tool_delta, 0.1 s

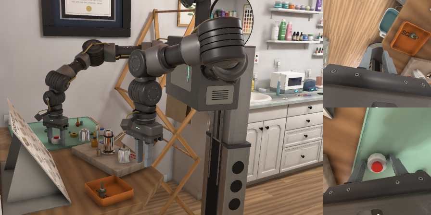R -466 527 1397, 0 100 0, -91 0 42, 62. L -41 385 884, 0 100 0, -71 0 71, 28. Base. Camera 550, 1 24 97, 100 -3 0

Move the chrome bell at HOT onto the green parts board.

R500500497500500500500 L500500500500500500500 B500500500
